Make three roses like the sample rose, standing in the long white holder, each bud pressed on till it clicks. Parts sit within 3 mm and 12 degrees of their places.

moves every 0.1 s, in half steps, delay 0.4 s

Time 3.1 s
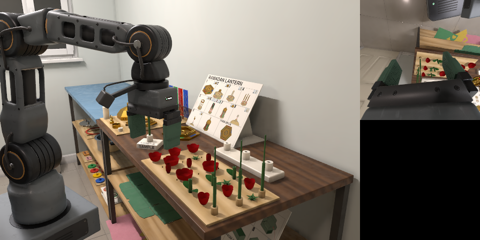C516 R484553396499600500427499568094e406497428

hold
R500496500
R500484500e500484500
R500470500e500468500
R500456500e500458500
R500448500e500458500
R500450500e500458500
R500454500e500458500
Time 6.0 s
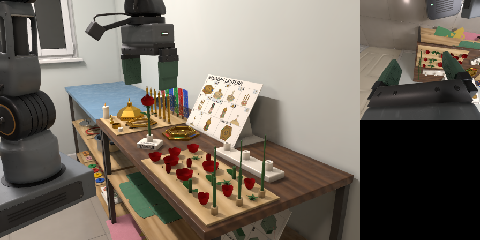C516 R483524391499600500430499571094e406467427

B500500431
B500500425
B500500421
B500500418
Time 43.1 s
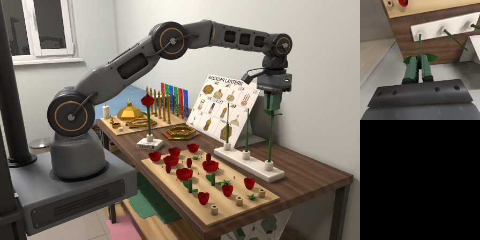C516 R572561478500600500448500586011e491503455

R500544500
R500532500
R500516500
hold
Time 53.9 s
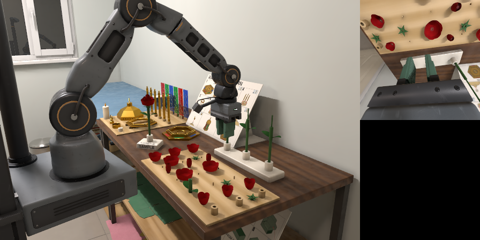C516 R531583476500600500450500586025e468480452

R429542431
R436544439500502502500
R450544454
R471538473
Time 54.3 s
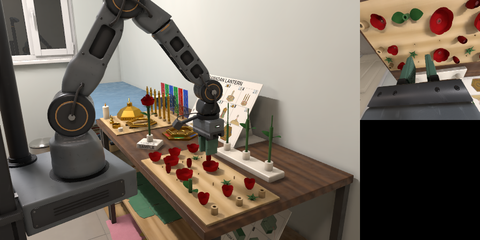C516 R515591461500600500451500587025e463476446

R486530487
R496516498
R500506500
hold
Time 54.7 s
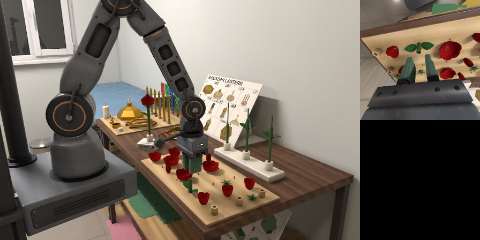C516 R504600452500600500452499587025e464476443

hold
R500512500
R500526502
R500532502
R500528500
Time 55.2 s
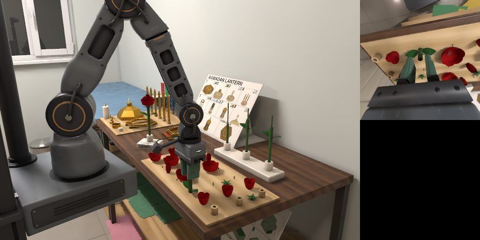C516 R504602451500600500452500587025e466477444

R500518500
hold
hold
R500498500500502498475
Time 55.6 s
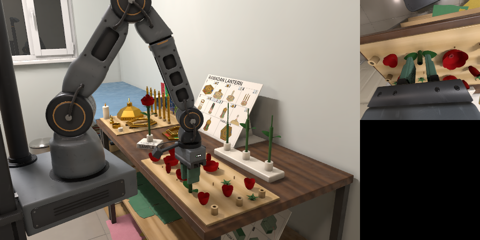C516 R504608451499600500452500587025e471480445

hold
R500500500500500500500
hold
hold
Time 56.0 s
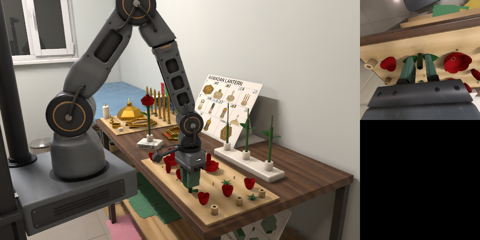C516 R504609451500600500452500588025e471481445

hold
hold
hold
hold
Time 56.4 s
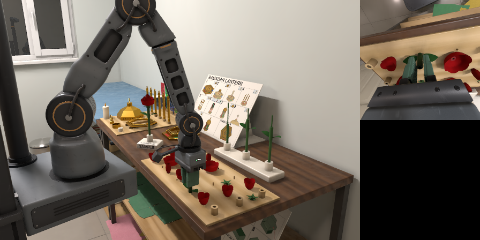C516 R504609451500600500452500588011e471481445

hold
R500486500
R500474500
R504466508
R511464520
R524456545
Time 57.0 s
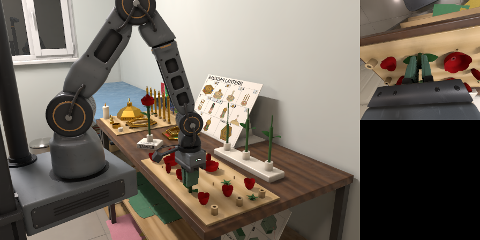C516 R504608451500600500452500588011e471480445

R534448563500498500500
R541442578
R543440582
R545438584500498500500
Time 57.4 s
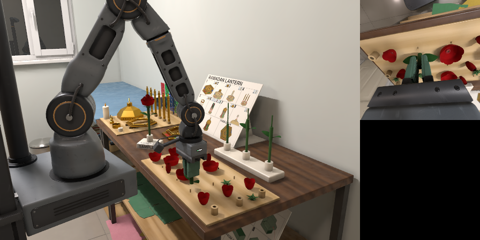C516 R506600456500600500452500588011e465477446

R545436584
R545438584502498500500
R545438582502498500500
R545438582
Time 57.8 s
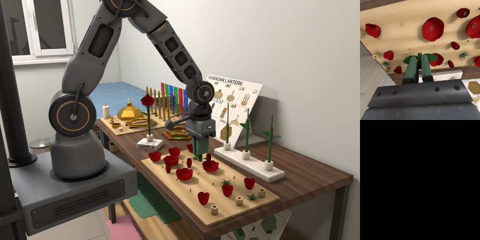C516 R515587473500600499451501587011e461476450

R545438584
R545438584500498500500
R545438584
R545438582502498500500
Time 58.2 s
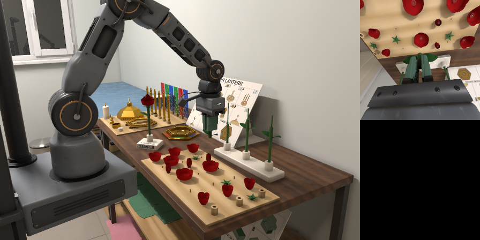C516 R525574490500600500450500587011e463478456

R545440582502498500500
R543452582
R541468576
R532486557
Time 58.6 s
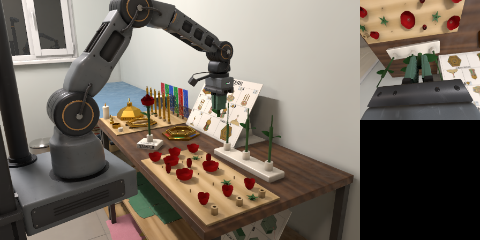C516 R535561508500600500449500586011e468484463

R521496537
R509500516
hold
R500500500500498500500
